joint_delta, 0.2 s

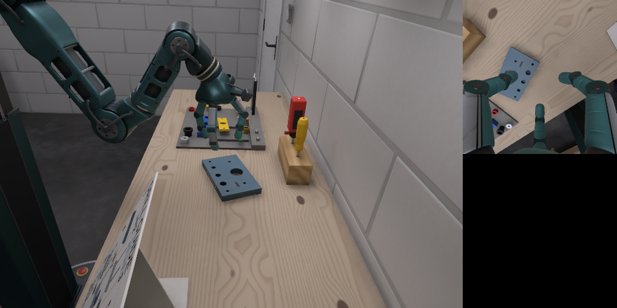R joints 9 25 121 15 -105 160, 511 -48 195, 7 -8 -99, -94 -33 -4, 77, tips 0 -51 152, 39 22 152, -38 22 152. Torso joints 742. Base. Camera 514 -732 547, 4 86 -51, 100 -2 4

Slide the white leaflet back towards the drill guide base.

R570522504513493448482t500509500i490494500m510494500 B500500500
